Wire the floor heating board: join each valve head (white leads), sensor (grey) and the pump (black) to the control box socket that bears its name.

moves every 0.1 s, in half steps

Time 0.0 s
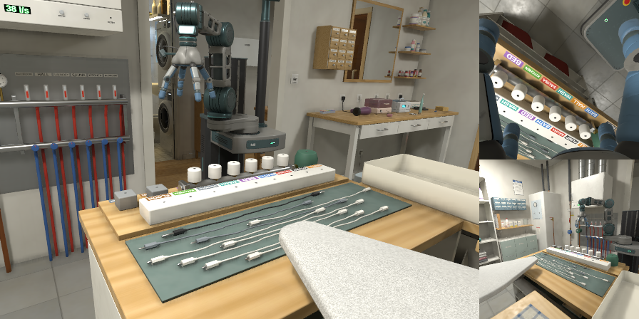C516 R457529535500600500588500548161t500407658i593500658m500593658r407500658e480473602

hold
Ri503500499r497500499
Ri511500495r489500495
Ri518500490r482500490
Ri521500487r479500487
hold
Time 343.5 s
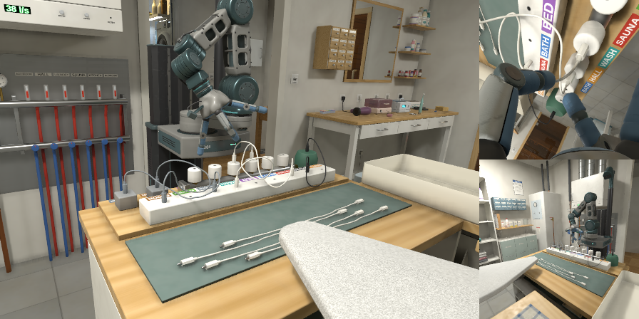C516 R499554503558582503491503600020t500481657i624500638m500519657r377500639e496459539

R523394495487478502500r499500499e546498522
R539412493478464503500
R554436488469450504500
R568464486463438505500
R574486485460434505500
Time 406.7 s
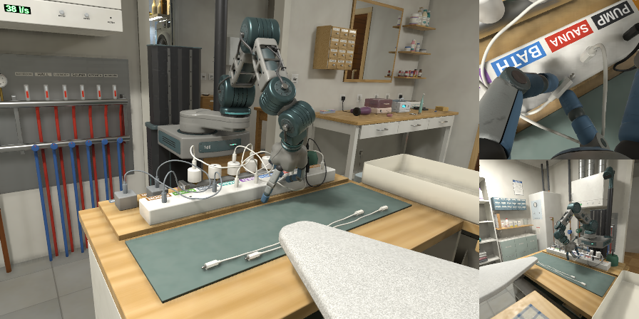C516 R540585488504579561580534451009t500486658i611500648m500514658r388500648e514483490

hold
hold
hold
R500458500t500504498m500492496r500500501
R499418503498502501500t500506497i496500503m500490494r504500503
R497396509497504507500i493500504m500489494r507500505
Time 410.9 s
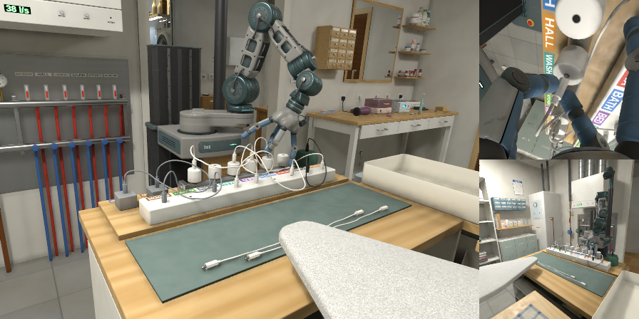C516 R530573525455589502494500400008t500487657i598500656m500514657r402500656e523462552

R504498499498500479500
R502500499500500486500
hold
hold
hold
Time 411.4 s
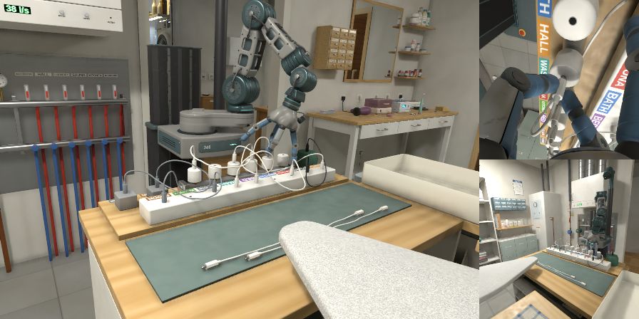C516 R531573525463593502494500400008t500487657i598500656m500514657r402500656e517461554

hold
R500500500t500514492i503500498m500478487r497500498
Rt500521486m500467477
R498504501t500524484i502500499m500464473r498500499
R498508501t500523485i499500500r501500500
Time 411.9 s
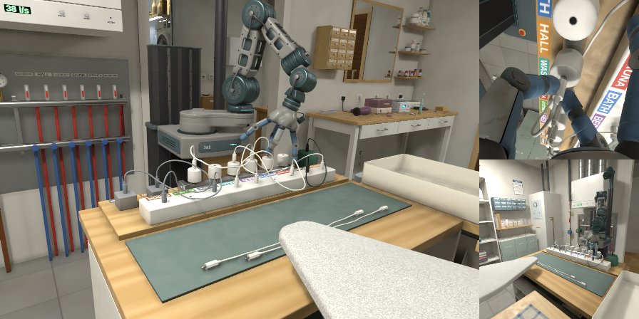C516 R530574525463593502494500400006t500488656i600500654m500513657r400500654e517461554

R498512501i498500501r502500501
R498514501r502500501
R500514500
R500514500
R501514502
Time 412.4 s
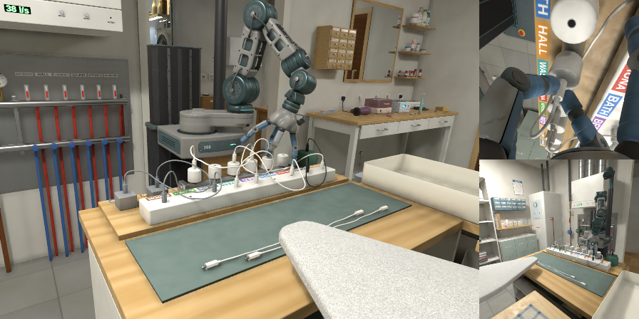C516 R530575525463593502494500400006t500488656i598500655m500513657r402500655e518461553

hold
R500502500
R500498500
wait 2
Rt500517490i499500500m500472481r501500500
Rt500506497i499500500m500490495r501500500
Rt500499500i501500500m500501500r499500500
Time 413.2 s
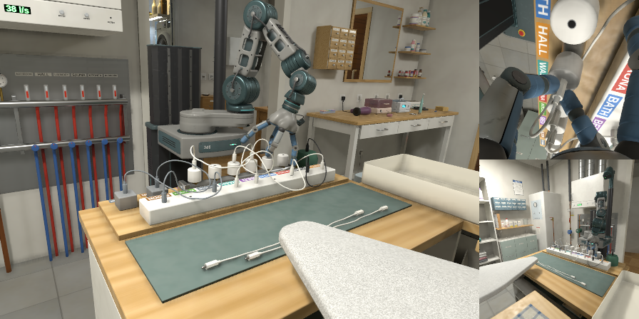C516 R530575525463593502494500400009t500487657i598500655m500514658r402500655e518461553

Rt500497500i501500500m500503500r499500500
Rt500496500m500504500
hold
R500500500t500499500i501500499r499500499
Rt500499500i513500492m500502500r487500492
Rt500498501i518500490r485500491
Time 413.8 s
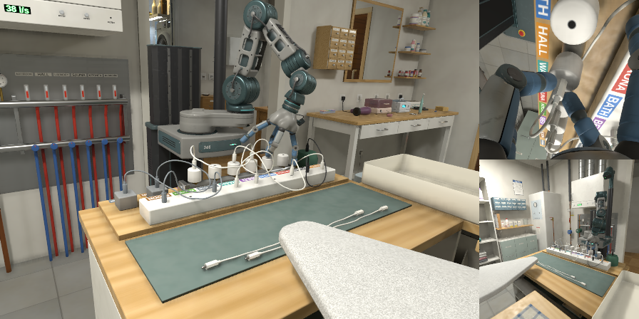C516 R530575525463593502494500400017t500483656i601500654m500518658r399500654e518461553

Ri518500489r485500491
R500496500499500503500t500498501i512500491r486500490
R502478499501500519500i508500493r489500491
R503456498503502537500i506500495r492500494
R507440496503502544500
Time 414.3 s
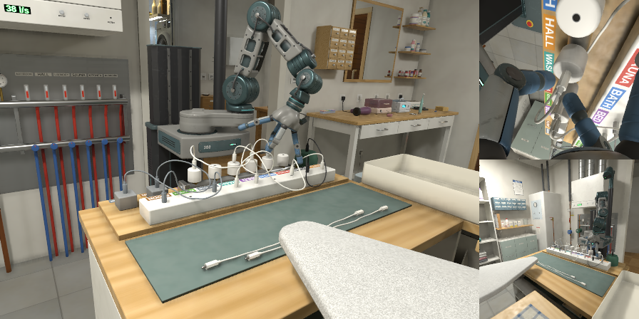C516 R530570525451587503494500400020t500481658i622500640m500519658r378500640e523462552

R508430494502500542500
R517420486501496523500r499500499
R530418473499490503500
R542434455500482486500
R552456444502476477500
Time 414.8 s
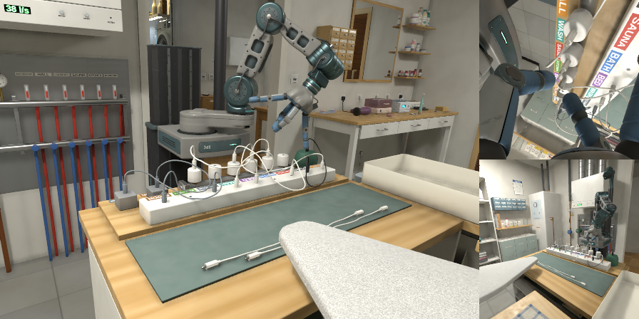C516 R536551519441581499501500400020t500481658i623500639m500519658r376500638e527463547

R560480434502476474500
R563496429504476473500
R563508425504476473500
R565512424506476472500
R565516424505476471500
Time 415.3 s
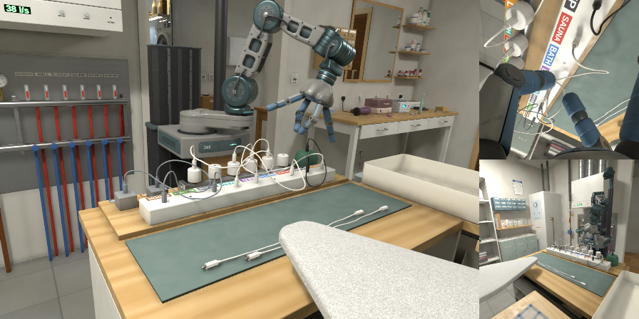C516 R553550500463592492523501403020t500481658i624500639m500519658r376500638e525463539

R563518422506476472500
R563524422507478474500
R564530419508480476500
R562538420509482477500
R560544424508482480500
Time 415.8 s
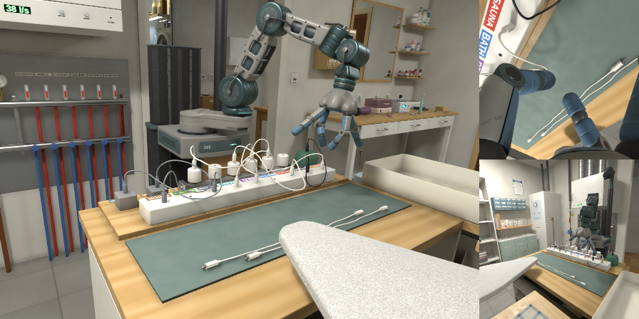C516 R571557480484598494542501409020t500481658i624500639m500519658r376500638e529468525

R558554428508484483500
R555562430508486483500
R549572436506486484500
R543580442504488485500
R535588458504492488500
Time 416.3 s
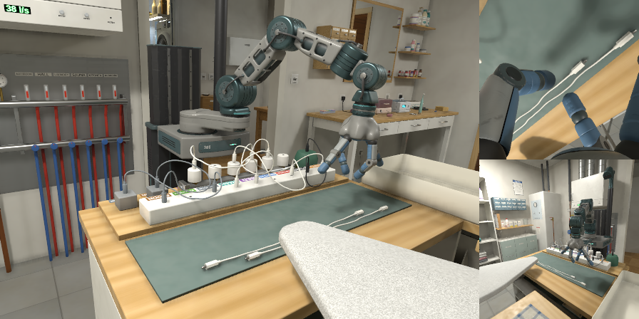C516 R585574463496600499553501415020t500481658i624500639m500519658r376500638e537481507

R522592471502494492500
R510582486
R504564495
R500536500
hold
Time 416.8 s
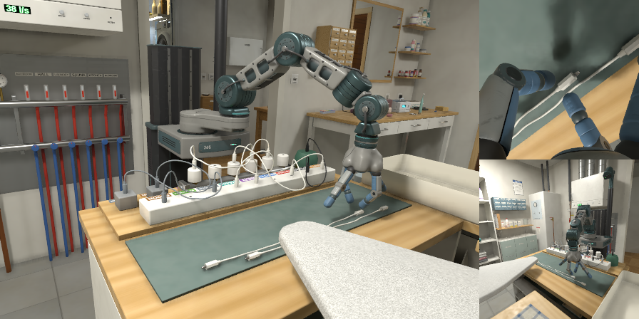C516 R588593460499600500555500417020t500481658i624500639m500519658r376500638e541491500

hold
R500500500
hold
R504506495
R512516485500498500500
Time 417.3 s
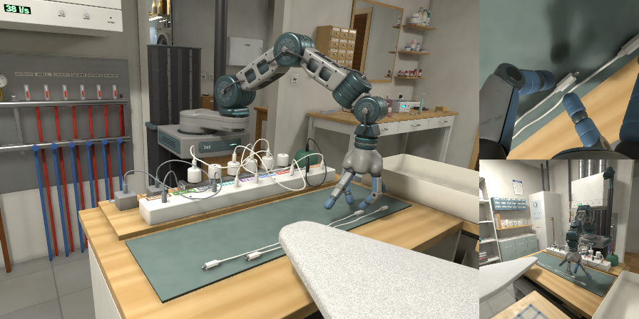C516 R588594459500600500556500417020t500481658i624500639m500519658r376500638e541491500

R512522482
R507518488
R504508495
R506502494
R507502488
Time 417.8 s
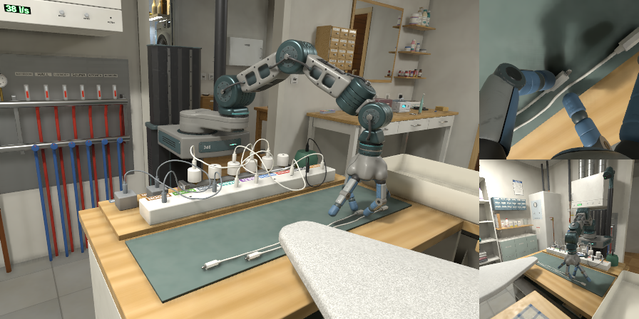C516 R590597456500600500556500417020t500481658i624500639m500519658r376500638e543496498

R507502488
hold
R498500504
R496506508
R496510505
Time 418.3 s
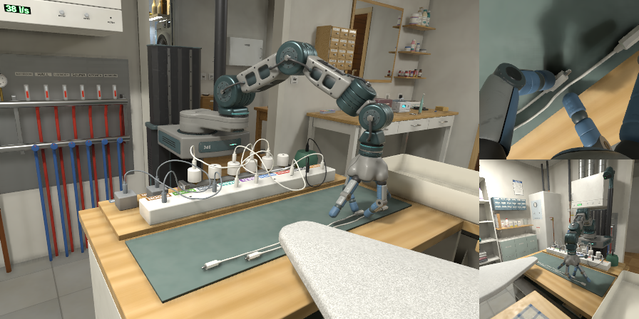C516 R590598456500600500556500417020t500481658i624500639m500519658r376500638e543497497

R498510501
R499506498
hold
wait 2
R500500500
R500498500
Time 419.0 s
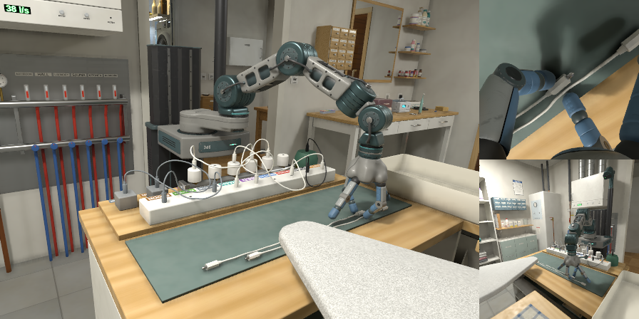C516 R590598456500600500556500417020t500481658i624500639m500519658r376500638e543497497

R498498501t500499500
R496498505
R496500505
R499504503
R500504500t500501500
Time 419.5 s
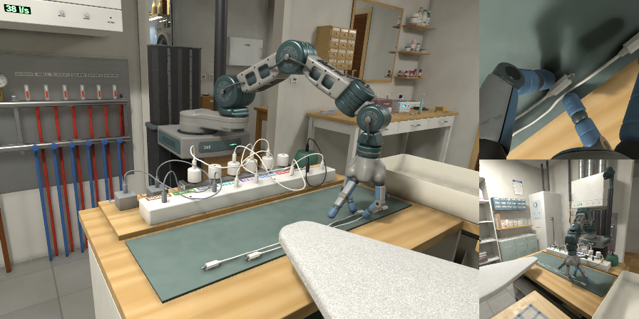C516 R590598457500600499556500417021t500480658i624500639m500519658r376500638e543496498

hold
hold
hold
Rt500505500m500495500
hold
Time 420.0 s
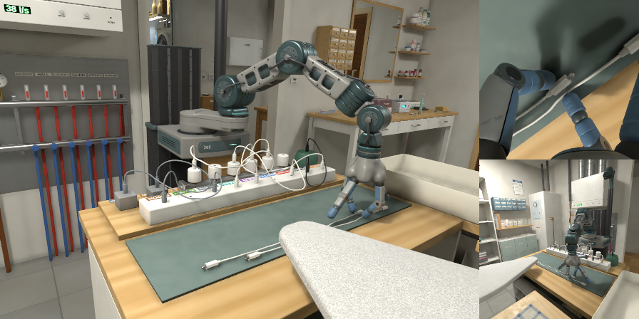C516 R590598457500600500556500417019t500481658i624500639m500519658r376500638e543496498

Rt500504500m500497500
Rt500504498i499500501m500495498r502500501
Rt500505498i497500503m500495498r504500503
Ri496500504r506500505
Ri496500504r505500504
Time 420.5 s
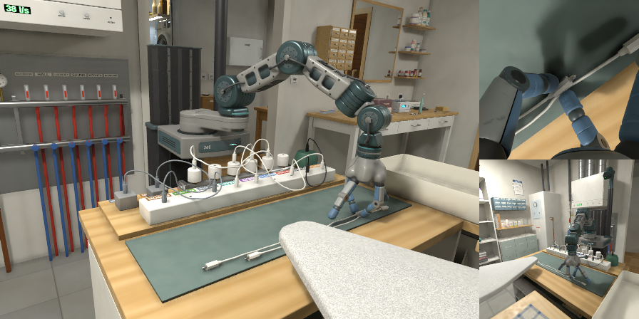C516 R590599457500600500556500417009t500486657i621500641m500514657r379500641e543497498

Ri497500503r505500504
Rr505500504
Ri498500501m500496498
Rr504500503
Ri498500501
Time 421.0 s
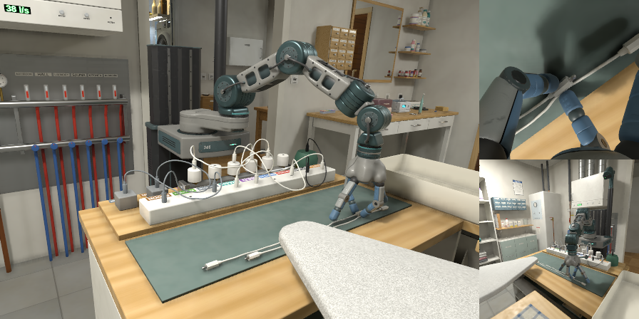C516 R590599457500600500556500417008t500486657i617500644m500513657r386500646e543496498

R500496500i495500504
R500490500
R500476500
R495464503
R472456516
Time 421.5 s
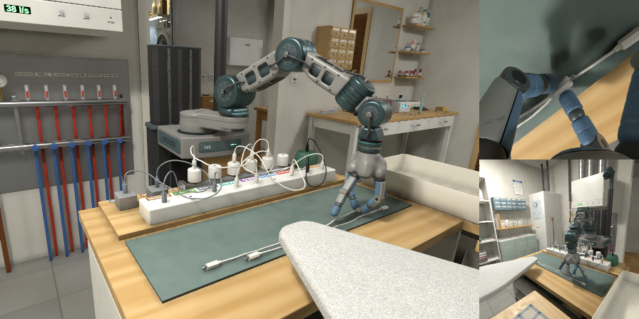C516 R590594457500600499556499417008t500486657i612500648m500513657r387500647e542494499

R446452531i501500499r501500501
R431442541503498501500
R428436543e450426548
R431430544502496503500i499500501e449434553
R436424545503496505500
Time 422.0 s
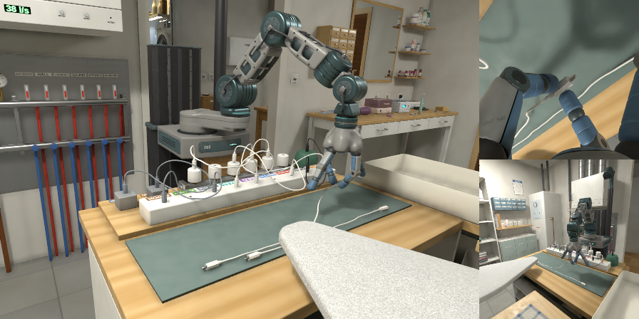C516 R573579467500600500558500418008t500486657i613500647m500513657r388500648e530474509

R442418539508490509500
R449414531511484512500i501500499
R448420537514478517500i503500498
R441434544518474519500
R432456550519472521500i500500499
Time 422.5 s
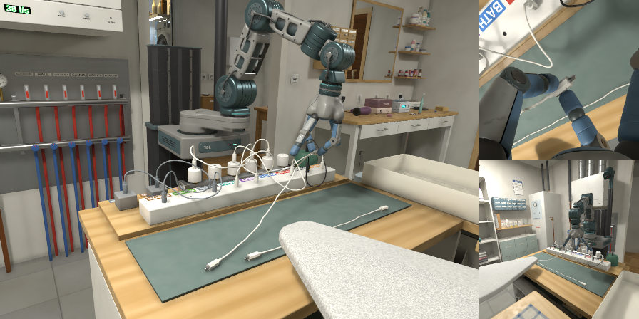C516 R558558478489599508569513429008t500486657i614500646m500513657r388500648e518465519

R424476552519470521500i502500499
R424506555518472519500i500500499
R430534554517476518500i498500502
R452568536511484512500
R474588519507492507500
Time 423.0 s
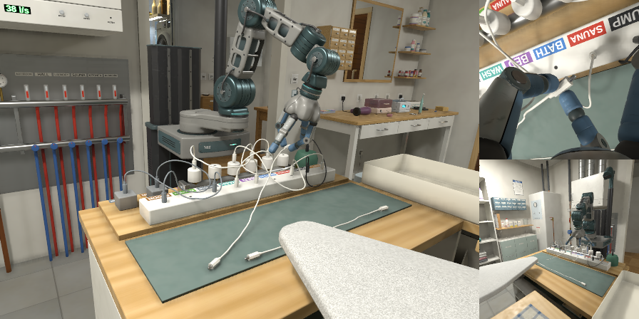C516 R540563491473595517580532449008t500486657i613500647m500513657r388500648e514463522

R492590503i502500498
R503580493i504500497
R509560489
R511542488
R508530490
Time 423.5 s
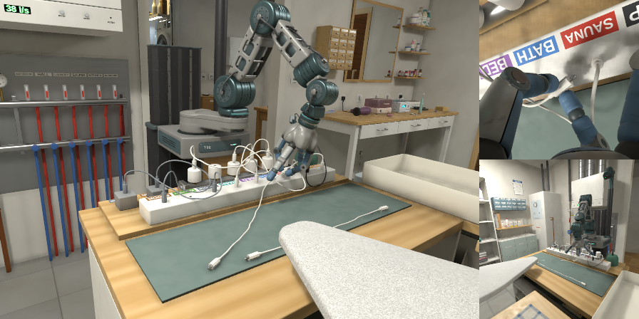C516 R541582490471594519580535450008t500486657i616500645m500513657r388500648e524469513

R502524496
R500518500
R497514502
R496510501507502496500
R494510499515506490500
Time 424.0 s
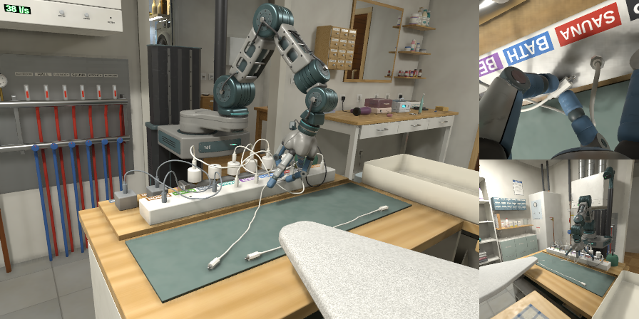C516 R541586489472594520580534450008t500486657i616500645m500513656r388500648e525471510

R493510497525510483500
R492510496532514479500
R492510496538516477500
R492510496541518475500
R492510496539516476500
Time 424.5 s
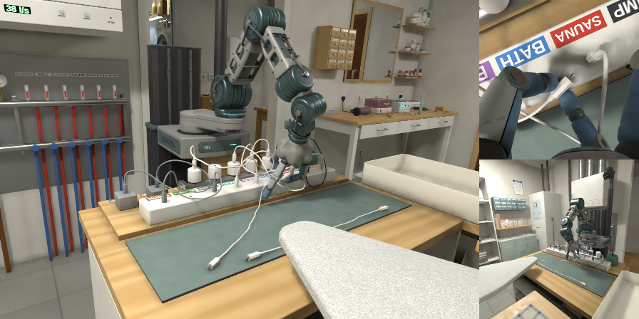C516 R540586489492587548580534450009t500485657i616500645m500513656r388500648e516476494

R493510497533514478500
R496508501520510487500
R499506503
R501496502
R503486501
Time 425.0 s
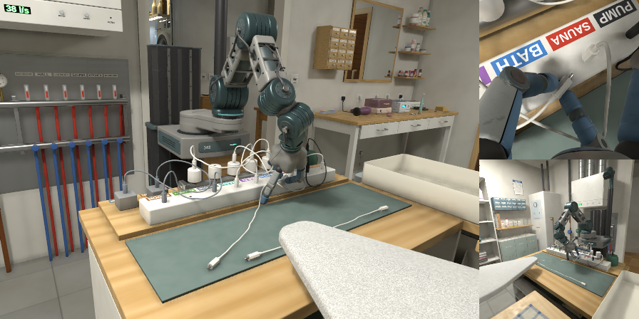C516 R540586488504579561580534450010t500485657i616500645m500514657r388500648e511481484

R502486499
hold
hold
hold
hold
R500488500
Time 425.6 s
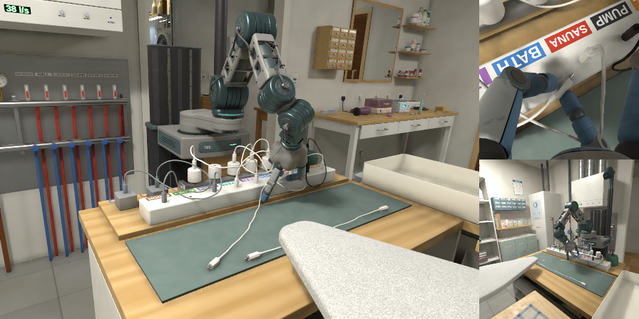C516 R540585488504579561580534450010t500485657i616500645m500514657r388500648e511480485

R500478500
R500482500
R500494500
hold
hold
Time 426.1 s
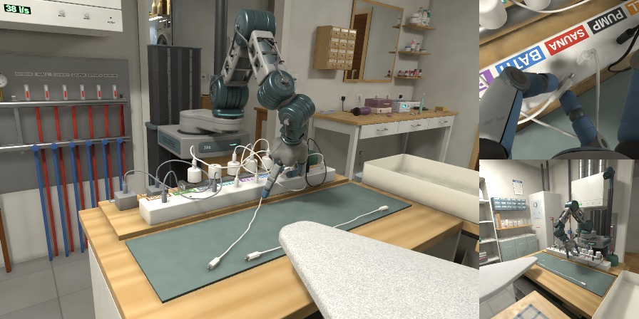C516 R540582488504579561580534450010t500485657i616500645m500514657r388500648e510479486

hold
R501500497 B499500500
R504500492 B496500500
R508500487 B493500500
R511500483 B490500500
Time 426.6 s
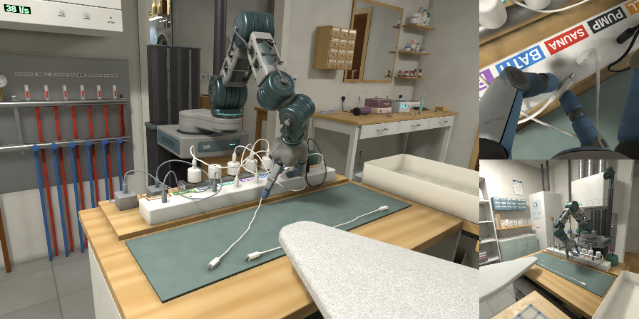C516 R540582488504579561580534450010t500485657i616500645m500514657r388500648e509480486

R512500482 B489500500
R511500483 B490500500
R508500487 B493500500
R504500492 B496500500
hold
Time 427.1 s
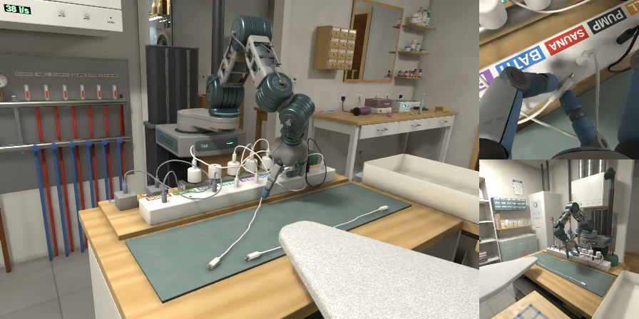C516 R540581488504579561580534450010t500485657i616500645m500514657r388500648e508482488

hold
R499480506487506484500
R497460509474510472500t500505498i499500500m500492497r502500501
R491444516465512468500t500506497i497500502m500492496r505500503
R491438516463512474500i495500504m500491496r506500504
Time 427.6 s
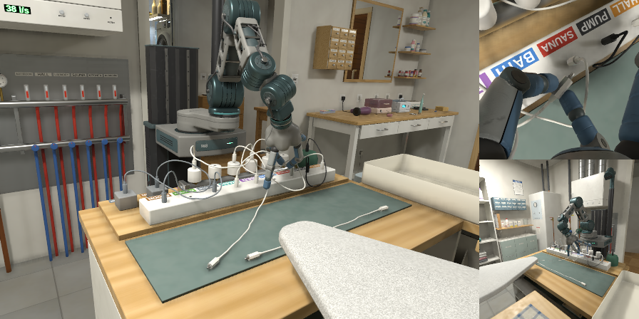C516 R540573490524587544580509440009t500486657i614500646m500513657r391500650e501470500

R489426517463512488500i493500505r507500504
R483416518466514503500i493500505r507500504
R482416519470518520500
R478426514472522530500i496500502r505500502
R468438514477528537500
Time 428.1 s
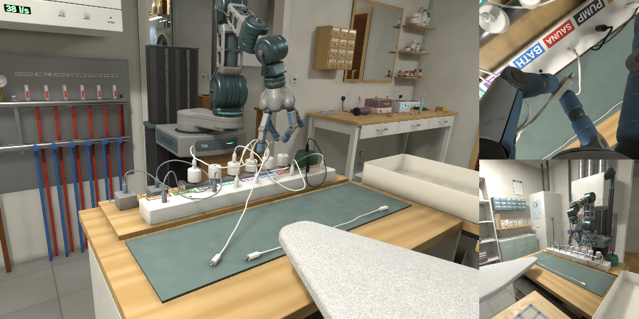C516 R534554493517598513569497428009t500486657i606500652m500514657r400500655e493459538

R455448515480532539500i498500501r503500501
R438458515482536538500i496500502r502500501
R425468509484540537500i495500503
R413478507483542533500
R412486505482540531500
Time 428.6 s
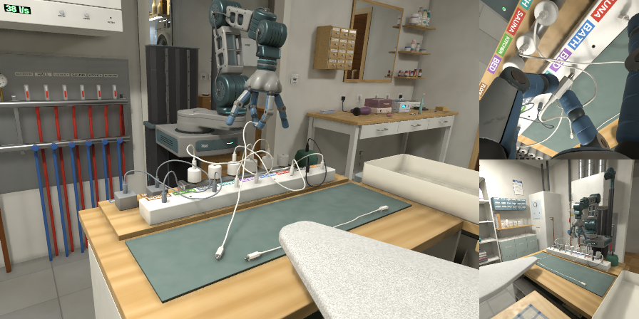C516 R515545496489599496540501408009t500486657i601500655m500514657r403500656e487461556

R414498504483538535500
R417508502485536539500
R422520499489534541500
R426530496494532542500
R431542493497532543500
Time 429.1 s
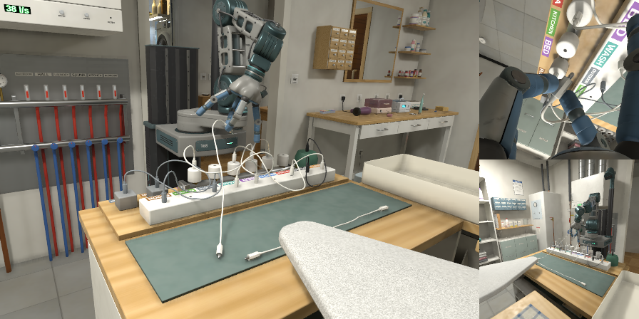C516 R493549496455589495510500401009t500486657i600500655m500514657r403500656e492460552

R437554492498530540500
R448570491499522534500e586510416
R461582492500516526500e592524418
R481580496500510514500e572530435
R494566499e543526457
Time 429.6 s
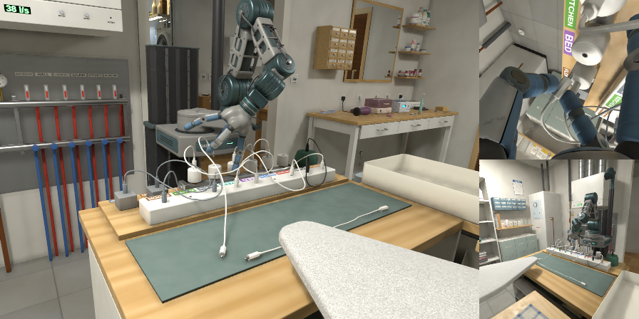C516 R481568494435576504494500400009t500486657i600500655m500514657r403500656e512463532

R500538500
hold
hold
hold
R500502500
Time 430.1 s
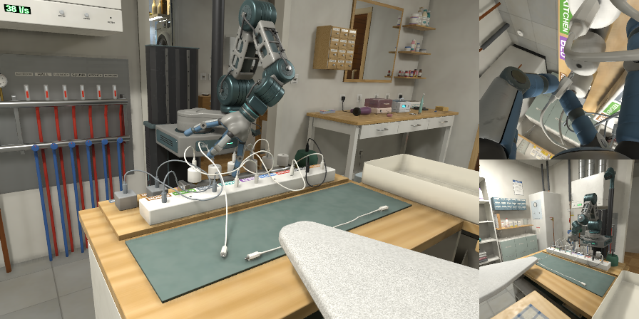C516 R482571494436577504494500400009t500486657i600500655m500514657r403500656e514465529

hold
R503504501t500507496m500489494
R504508499m500488494
R507512500
R507514500t500507497
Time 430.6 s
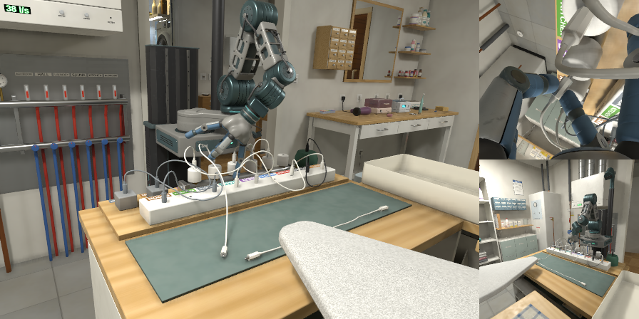C516 R483573494436577504494500400008t500487656i600500655m500513657r403500656e515466528

R504510499
R502504499
R503502501500500493500
R504500499499500481500
R504498499500500474500e463482539
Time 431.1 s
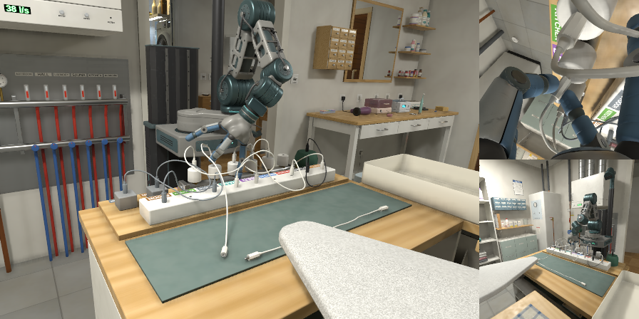C516 R483574494442582504494500400008t500487657i600500655m500513657r403500656e513465529

R504498499498500472500
R507498500497498471500e465486545
R504498499499498469500
R503498501499500477500t500505498m500492496
Rt500504499i501500499m500494497r499500500
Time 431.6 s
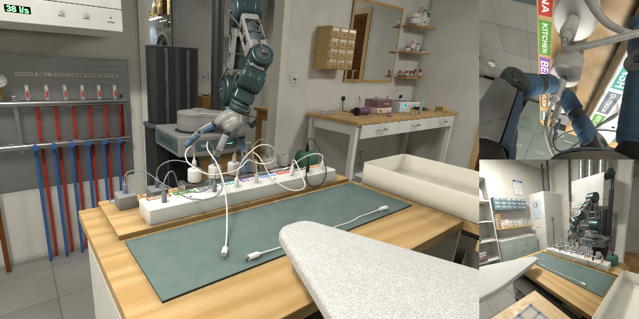C516 R485573494462593502494500400008t500487657i600500655m500513657r403500656e504461540

R502500499t500503499i503500498m500495498r495500498
Ri504500497r493500497
Ri504500497r494500497
Ri504500498r495500497
Ri504500498r496500497
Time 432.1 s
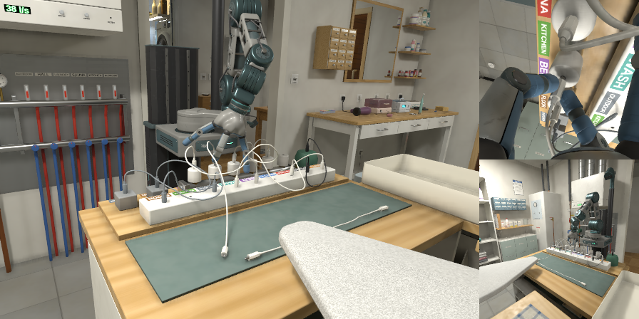C516 R485573494462593502494500400009t500487657i606500652m500514657r395500652e504461540

Rr497500498
hold
Rt500504498i502500499m500494497r498500499
R501500502t500507496i501500499m500489494
R503502501t500511494i497500501m500483490r503500501e508504504
R503504501i495500503m500482490r505500503e509506503
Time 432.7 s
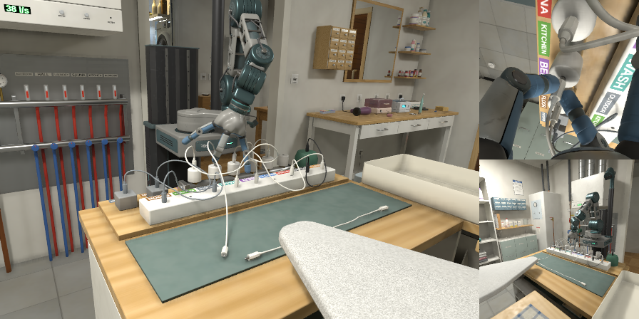C516 R485573494462593502494500400007t500487657i607500651m500513657r392500650e505461540

R501506502t500511494i493500504m500482490r507500504e506504501
R500508500t500513492i494500503m500478487r507500504e503504498
R500512500t500516491i495500503m500475484e504504495
R501514502t500518489m500471481r504500502e504506492
R498516501t500520488i498500501m500468478e504506492
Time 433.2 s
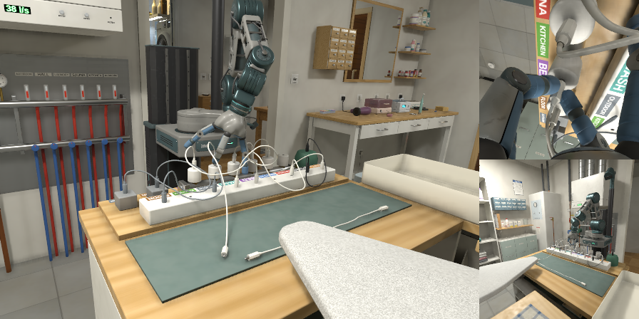C516 R486575494462593502494499400006t500488656i599500655m500513657r401500655e506462540

Rt500522486m500466475
Ri499500500m500465474
R501504502i499500500r501500500
R501500502
R501498502
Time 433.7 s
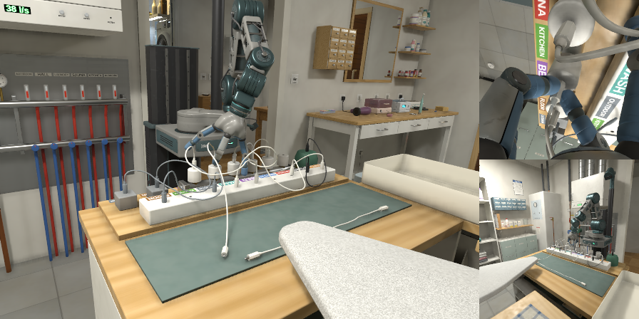C516 R486576494462593502494500400005t500489656i597500656m500513657r403500656e506463540

hold
hold
Rt500521486i501500500m500466475r499500500
Rt500513492i510500495m500477485r491500495
Rt500500499i518500490m500495496r482500490
Rt500492502i523500485m500506501r480500487
